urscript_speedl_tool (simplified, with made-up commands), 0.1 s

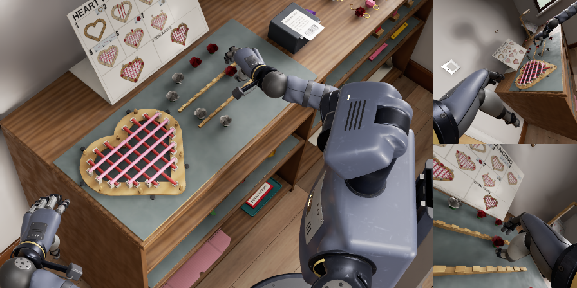R 138 1570 1326, -23 88 42, -42 -48 77, 40, tips 15 19 125, 23 74 125, 6 74 125, -10 40 66, -22 39 59. L -271 1373 685, 8 91 40, -8 40 -91, 96, tips 15 12 123, 21 -106 124, 4 -106 125, -13 -107 122, -28 -104 102. Camera 1621, 5 83 56, 100 -5 0

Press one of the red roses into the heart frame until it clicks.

right: speedl(in_tool([0.005, 0.000, 0.055, 0.00, 0.00, 0.00]), a=5)
right: rq_move(148)
right: set_thumb([0.000, 0.000, 0.000])
right: set_index([0.000, 0.000, 0.000])
right: set_middle([0.000, 0.000, 0.000])
right: set_ring([0.000, 0.000, 0.000])
right: set_little([0.000, 0.000, 0.000])
left: speedl(in_tool([0.000, 0.000, 0.000, 0.00, 0.00, 0.00]), a=5)
left: rq_move(0)
left: set_thumb([0.000, 0.000, 0.000])
left: set_index([0.000, 0.000, 0.000])
left: set_middle([0.000, 0.000, 0.000])
left: set_ring([0.000, 0.000, 0.000])
left: set_little([0.000, 0.000, 0.000])
